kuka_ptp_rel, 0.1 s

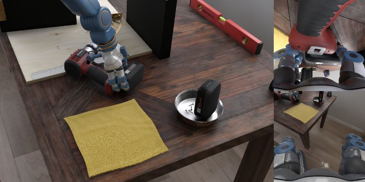R joints 2 21 -4 139 91 40 -77, 392 -35 947, 34 81 -49, 94 -33 10, 115, tips 0 -72 116, 15 70 117, -15 70 117. L joints 53 26 -6 103 22 19 -157, 335 592 822, 35 12 -93, -23 97 3, 77, tips 0 49 120, 15 -49 120, -15 -53 120. Torso joints 108. Camera 642 -267 1546, -21 72 -66, 95 32 4

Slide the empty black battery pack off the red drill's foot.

L: PTP_REL {A1 0.00, A2 -0.06, A3 0.01, A4 0.07, A5 0.01, A6 -0.03, A7 -0.01}
L: GRIP(47.6)
L: SET_thumb({thumb_x 0.0, thumb_y -2.9, thumb_z -2.0})
L: SET_index({index_x 0.0, index_y 3.2, index_z -1.4})
L: SET_middle({middle_x 0.0, middle_y 2.8, middle_z -1.6})
